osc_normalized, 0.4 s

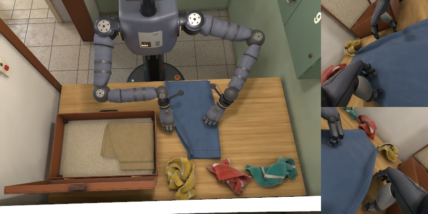R 489 73 22, 0 0 -100, 98 20 0, 82, tips 15 0 125, 21 96 127, 4 99 125, -12 99 122, -27 95 107. L 481 303 20, 0 0 -100, -65 76 0, 36, tips 15 -23 124, 21 -74 125, 4 -73 125, -13 -69 122, -28 -72 109. Base. Camera 915 16 1402, -35 1 -94, 7 100 -2

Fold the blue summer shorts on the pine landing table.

[-0.026, 0.049, 0.089, 0.000, 0.000, 0.000, -0.12, 0.001, 0.039, -0.003, -0.001, -0.082, 0.001, 0.000, -0.084, 0.000, 0.000, -0.084, 0.000, 0.001, -0.056, 0.007, -0.006, 0.013, 0.092, -0.002, -0.001, 0.156, -0.05, -0.001, 0.031, -0.003, -0.004, -0.023, -0.003, 0.000, -0.022, 0.000, 0.000, -0.039, 0.000, 0.000, -0.041, -0.005, 0.000, 0.000, 0.000]
